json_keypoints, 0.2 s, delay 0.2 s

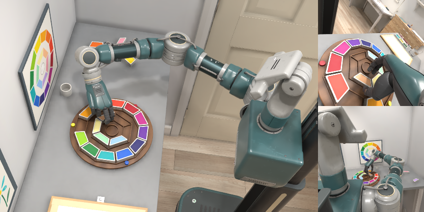R 575 -64 55, -5 1 -100, -60 80 4, 40, tips 15 19 124, 24 75 125, 6 74 125, -10 41 59, -22 40 53. Base. Camera 359 693 1181, 2 -60 -80, -98 -19 11
{"arm": {"points": [580.5, -65.1, 175.3, 592.7, -87.6, 54.2, 556.6, -39.9, 56.6], "thumb": [14.8, 19.5, 124.1], "index": [23.7, 74.5, 125.3], "middle": [6.3, 74.2, 125.3], "ring": [-9.7, 41.4, 58.8], "little": [-21.7, 40.0, 53.5]}, "base": [0.0, 0.0, 0.000]}

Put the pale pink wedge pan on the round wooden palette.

{"arm": {"points": [585.6, -131.2, 192.3, 590.1, -159.4, 71.4, 572.3, -97.2, 73.5], "thumb": [14.9, 17.6, 124.1], "index": [23.7, 76.9, 125.2], "middle": [6.3, 76.5, 125.3], "ring": [-9.6, 39.9, 64.9], "little": [-21.5, 39.0, 59.3]}, "base": [0.1, 0.2, 0.000]}
